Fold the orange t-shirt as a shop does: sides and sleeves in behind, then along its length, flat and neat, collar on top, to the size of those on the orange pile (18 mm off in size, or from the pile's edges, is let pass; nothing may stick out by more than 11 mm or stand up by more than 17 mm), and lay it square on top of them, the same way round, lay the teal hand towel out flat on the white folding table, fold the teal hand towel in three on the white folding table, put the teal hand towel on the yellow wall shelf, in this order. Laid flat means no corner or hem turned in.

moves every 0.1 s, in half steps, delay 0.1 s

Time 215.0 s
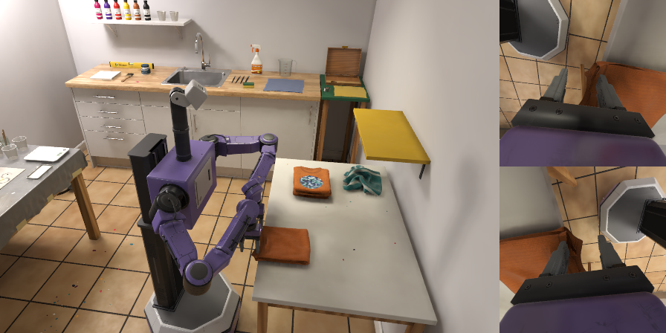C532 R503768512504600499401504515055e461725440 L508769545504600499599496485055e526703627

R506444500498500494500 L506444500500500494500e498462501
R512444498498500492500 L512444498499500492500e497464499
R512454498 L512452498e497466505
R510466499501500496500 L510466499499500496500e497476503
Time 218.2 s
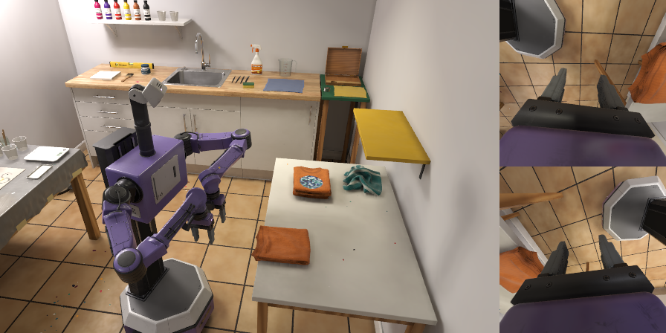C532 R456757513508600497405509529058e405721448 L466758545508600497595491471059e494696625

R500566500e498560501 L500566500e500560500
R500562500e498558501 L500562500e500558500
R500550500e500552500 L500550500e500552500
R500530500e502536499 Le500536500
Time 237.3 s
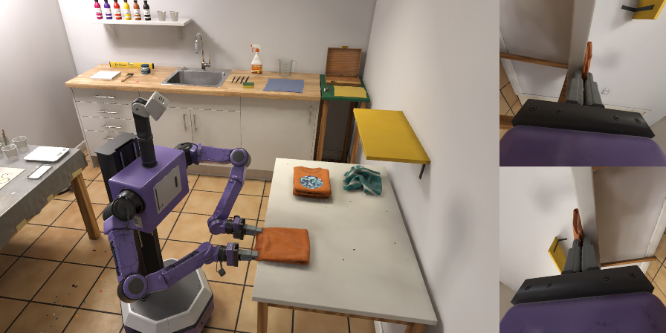C532 R512774509600500492500600500007e397761457 L518774546597500478500400500008e492714609

R478502503501500508500 L476502504501500508500
R476502504501500508500 L476502504501500508500
R478502503501500508500 L478502503501498508500
R482500504502500506515 L482502502502498506514
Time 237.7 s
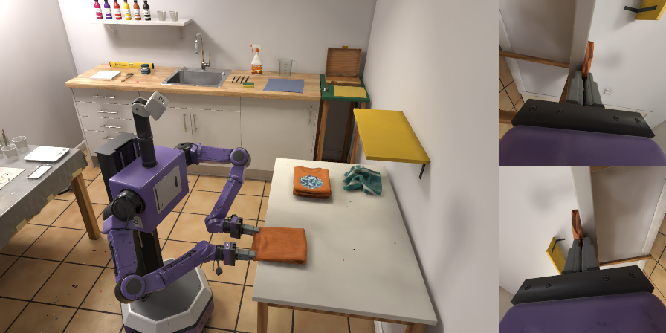C532 R509775510600504492496600501007e395760455 L514775546597504478504400499008e492714610

R488502502501502504500
R494502502501502502526 L494502502501500502530
R496504501 L498502501
R498504501500500500516 L498504501500500500516
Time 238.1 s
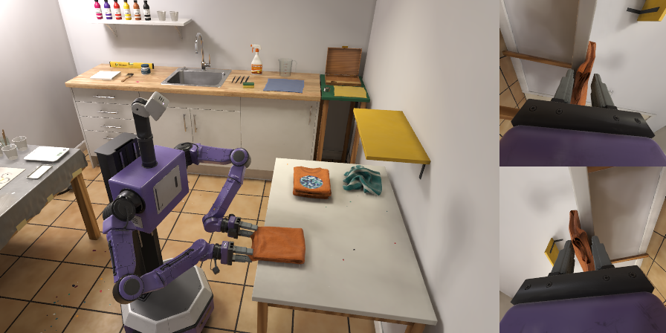C532 R506775510599507492493600501038e394759455 L512775546597507479507400499038e492715610

R498504501 L498506501500500500500
R498506501500500500515 L498506501500500500515
R498506501 L498506501
R498506501500500500507 L498506501500500500507
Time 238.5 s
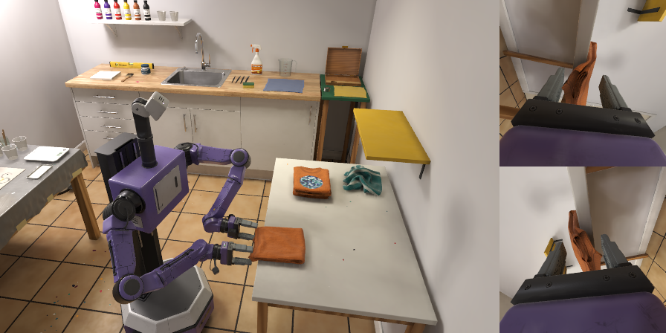C532 R506776510599507492493600501069e394759455 L512776547597507478507400499069e492715610

hold
R500504500 L498504501
hold
hold
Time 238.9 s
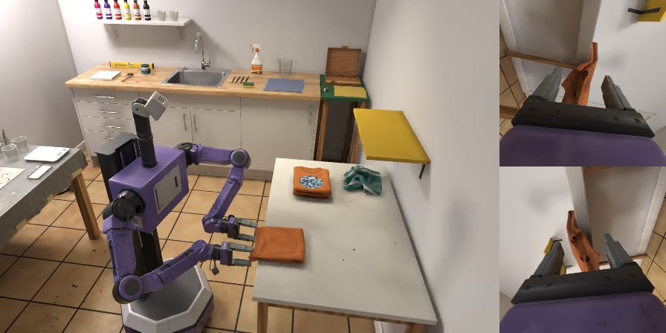C532 R506776510599507492493600501076e394760455 L511776547597507479507400499076e492716610

hold
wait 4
R504500499499500498500 L506500500499500498500
R511500496498500494500e498510507 L513502500498500494500
R521500493498500488500e498520513 L523502499499502490500
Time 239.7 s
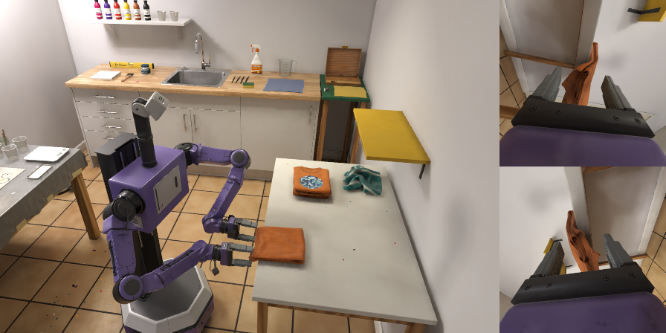C532 R506777510599506492494600501076e394760455 L512777547597506478506400499076e492716610

R527500493498498486496e497530522 L527502500498502486496
R526498496499498484500e487544532 L527498498499502484500
R520492496497500484490e475554540 L523492499497500484490
R509488495498500488500e473544534 L513486500498500488500
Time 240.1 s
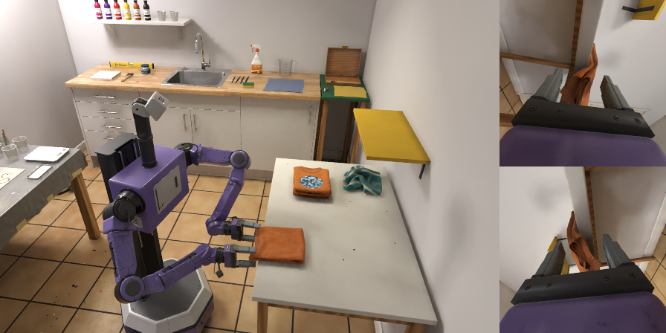C532 R510776509600498492502600500062e393764458 L516777546597499478499400500062e492717609

R501484496499500490488 L504480501499500490488
R497480497 L498480501
R496482499499500496488 L496480499499500496488
R496484501 L496484501
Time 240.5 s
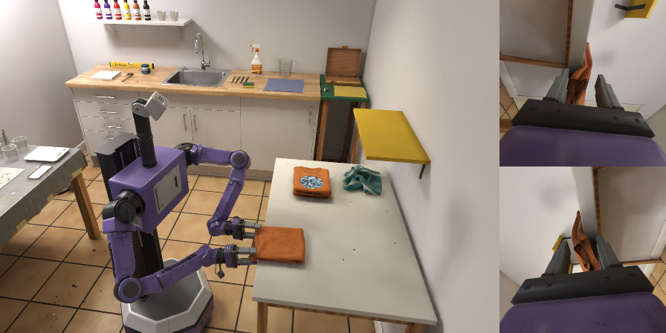C532 R511774508599493492507600499039e390769462 L517774546597493478493400501039e492717609

R496488501 L496488501
hold
hold
hold
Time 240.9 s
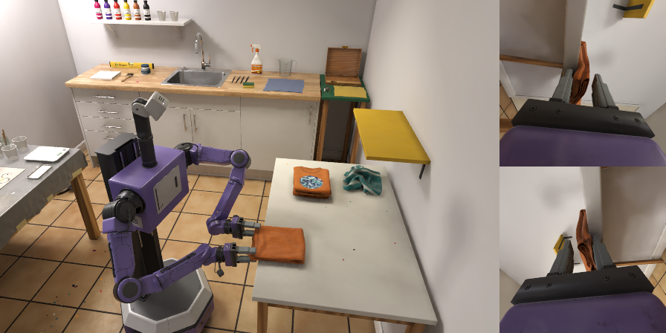C532 R510772509599493492507600499038e389769462 L516772547597493478493400501038e492717610

R500500500500500500494 L500500500500500500494
hold
R498498501 L500498500
hold
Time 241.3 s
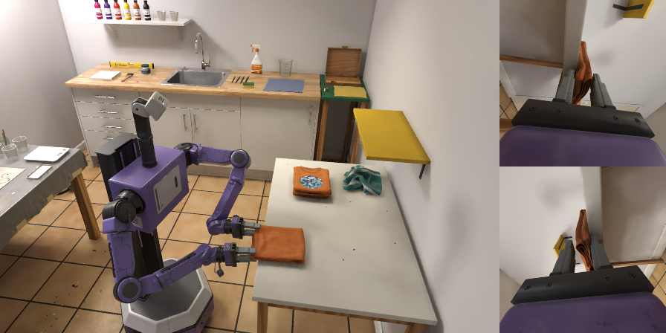C532 R510772509599493492507600499032e389769462 L516772547597493478493400501032e492717610

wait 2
R500500500
hold
L498500501
R498500501 L496500501
R496500501503502501497 L492500502501498502497
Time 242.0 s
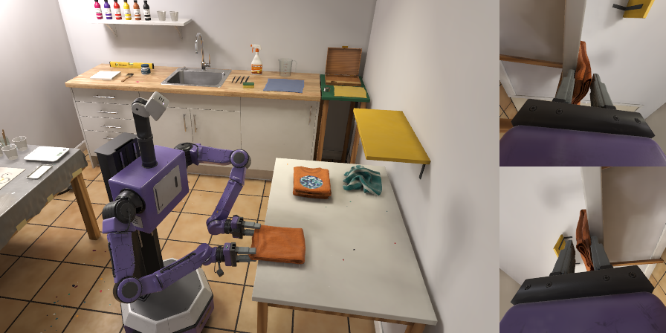C532 R510772509599493492507600499032e389768461 L516772547597493478493400501032e492716610

R494502500 L492500502
R494502500502502499495 L494502502500498500495
R496504501500500500500 L498504501
R498506501500500500493 L500506500500500500493
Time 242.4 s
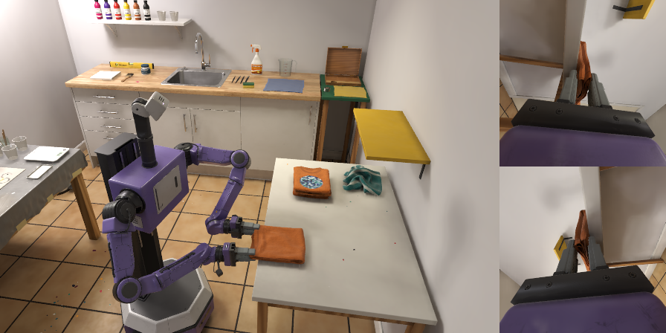C532 R509772509599493491507600500024e389769462 L515772547597494479494400501024e492717611

R500508500 L500506500
R500508500500500500494 L500508500500500500494
L500506500
R500504500500500500496 L500506500500500500496
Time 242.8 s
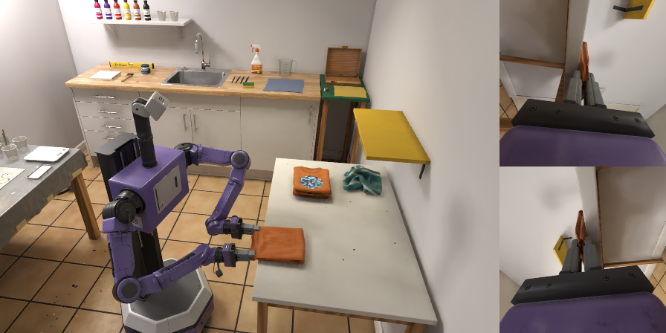C532 R509773509599493491507600500011e389769462 L515773547597493479493400501012e492718610

R502504499 L500504500
R500506500 L500504500
L500504500
R500504500 L500504500
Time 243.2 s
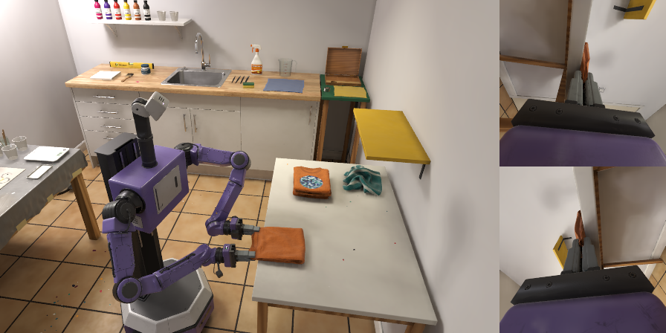C532 R509774509599493491507600500008e389769462 L515774547597493479494400501009e492719610

hold
hold
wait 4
R500498500499500503500 L500498500501500502500
R500496500499500504500 L500496500501500504500
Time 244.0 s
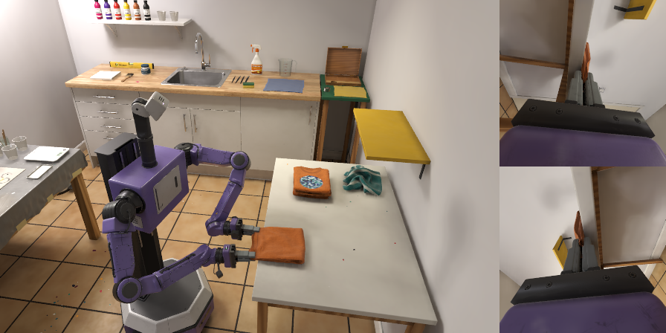C532 R509775509599493491507600500008e389769462 L515774547597494479494400501009e492719610

R500492500501500508500 L500494500502500508500
R502490499501500510500 L502490499501500510500
R503484501503500516500 L502484499503500516500
R504478501503500522500 L504478499503500522500
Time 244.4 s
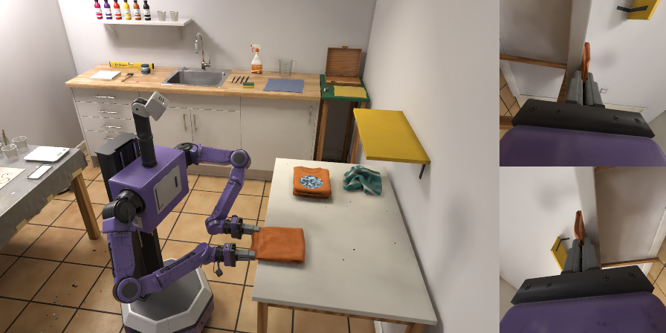C532 R510773509600498491502600500008e389768461 L515773547598498478498400500009e492717610

R504472501503500528500 L504472499505500528500
R504468501504498532500 L504468501504500532500
R504464501505498536500 L504464501505500536500e491422539
R504460499507500540500 L506462500507500540500e491428549
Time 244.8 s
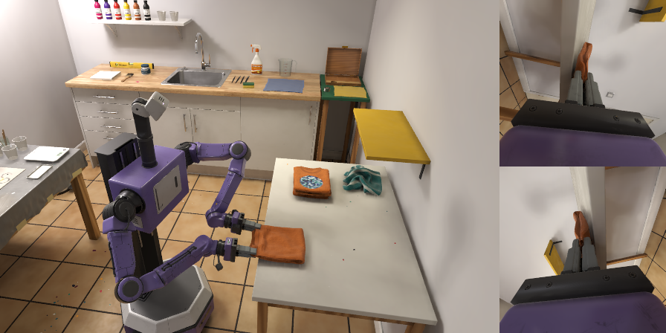C532 R510769509599513492487599502008e393764458 L516769547597513479513401498009e492706612

R506456500505500542500 L506458498507500542500
R506454500505500542500 L506454498507500542500
R509452501506500544500 L508450498505500542500
R508450499508500544500 L508448498505500542500
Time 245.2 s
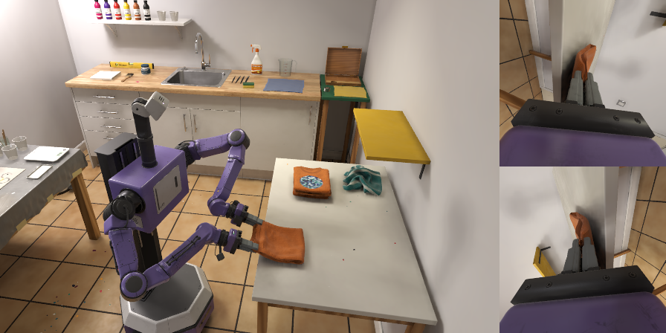C532 R511762508593535492465594505008e400755454 L517762547591536480535407494008e490695620

R508448499508500544500 L510446497506500544500
R508446499508500544500 L510444497506500544500
R509444501506498544500 L510444497506500544500
R506442500506500544500 L508442498505500542500e487482544
